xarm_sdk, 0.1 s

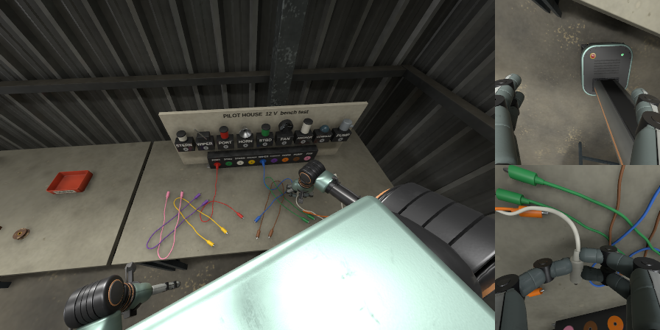R 337 -406 72, 8 -8 -99, 66 75 0, 6, tips 0 -13 129, 12 9 131, -12 10 131. L 232 247 132, 0 -1 -100, -9 -100 1, 126, tips 0 75 145, 12 -74 147, -12 -74 147. Base. Head -26 53. Camera 117 -33 799, 54 -26 -80, -44 -90 0
right.set_servo_cartesian([337.4, -405.6, 71.9, -180.0, 6.5, 138.5])
right.set_gripper_position(38)
right.move_thumb(0.0, -13.2, 129.1)
right.move_index(11.5, 8.9, 130.9)
right.move_middle(-11.5, 10.1, 130.8)
left.set_servo_cartesian([231.8, 247.2, 131.7, 179.3, 0.2, -5.0])
left.set_gripper_position(850)
left.move_thumb(0.0, 75.1, 145.4)
left.move_index(11.5, -74.1, 146.5)
left.move_middle(-11.5, -74.1, 146.5)
base.move(0.0, 0.0, 0.0)
head.move(-25.8, 53.4)

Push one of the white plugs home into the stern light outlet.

right.set_servo_cartesian([333.6, -379.9, 71.5, -180.0, 6.6, 138.0])
right.set_gripper_position(0)
right.move_thumb(0.0, 10.4, 110.3)
right.move_index(11.5, -11.5, 116.2)
right.move_middle(-11.5, -12.0, 116.0)
left.set_servo_cartesian([231.7, 247.6, 131.5, 179.3, 0.2, -5.0])
